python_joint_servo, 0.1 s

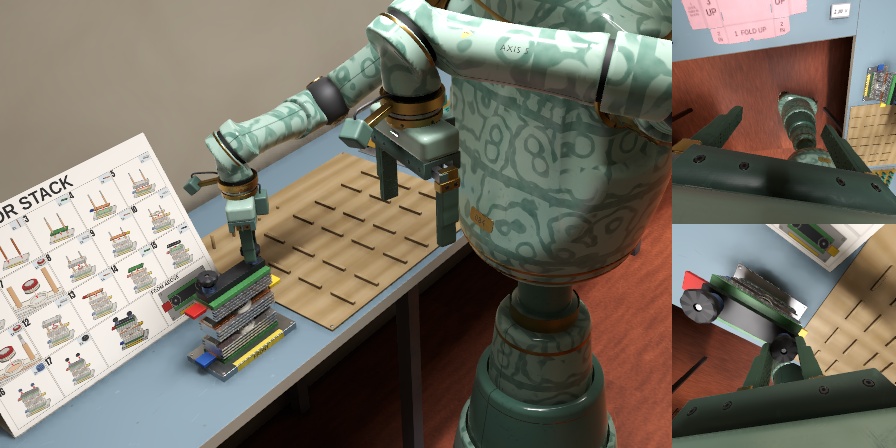R joints 38 37 -38 94 96 -128 105, 453 -276 182, -2 1 -100, -43 -90 0, 33. L joints 132 47 -110 99 158 -119 89, 427 255 527, 0 0 -100, 0 -100 0, 110. Torso joints 473. Base. Camera 880 987 1068, -36 -76 -54, -88 47 -8
right.servo_j([0.666, 0.649, -0.672, 1.643, 1.682, -2.231, 1.827])
right.gripper.move(0.033)
left.servo_j([2.308, 0.820, -1.921, 1.723, 2.758, -2.073, 1.550])
left.gripper.move(0.110)
torso.move(0.473)
base.move(0.000, 0.000, 0.000)

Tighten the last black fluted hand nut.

right.servo_j([0.683, 0.662, -0.700, 1.640, 1.688, -2.215, 2.352])
right.gripper.move(0.023)
left.servo_j([2.309, 0.818, -1.921, 1.722, 2.759, -2.073, 1.550])
